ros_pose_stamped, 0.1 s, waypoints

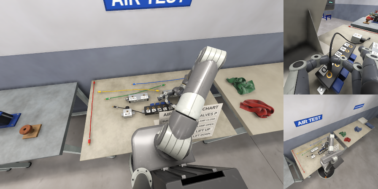R 350 -135 101, -55 75 -37, 80 60 0, 1, tips 0 -16 158, 30 94 177, 0 9 161, -30 94 177. Base. Camera 9 145 849, 54 -9 -84, -16 -99 0
pose: {position: {x: 0.3504, y: -0.1348, z: 0.1014}, orientation: {x: -0.372, y: -0.739, z: -0.252, w: 0.501}}
gripper: {position: 0.0011}
thumb: {thumb_x: 0.0000, thumb_y: -0.0158, thumb_z: 0.1584}
index: {index_x: 0.0303, index_y: 0.0943, index_z: 0.1768}
middle: {middle_x: 0.0000, middle_y: 0.0086, middle_z: 0.1606}
ring: {ring_x: -0.0303, ring_y: 0.0944, ring_z: 0.1768}
base: {forward: 0.0000, left: 0.0000, turn_left: 0.000}

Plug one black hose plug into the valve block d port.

pose: {position: {x: 0.3520, y: -0.1349, z: 0.0923}, orientation: {x: -0.372, y: -0.742, z: -0.253, w: 0.498}}
gripper: {position: 0.0000}
thumb: {thumb_x: 0.0000, thumb_y: -0.0094, thumb_z: 0.1549}
index: {index_x: 0.0303, index_y: 0.0942, index_z: 0.1769}
middle: {middle_x: 0.0000, middle_y: -0.0019, middle_z: 0.1549}
ring: {ring_x: -0.0303, ring_y: 0.0943, ring_z: 0.1768}
base: {forward: 0.0001, left: 0.0000, turn_left: -0.001}
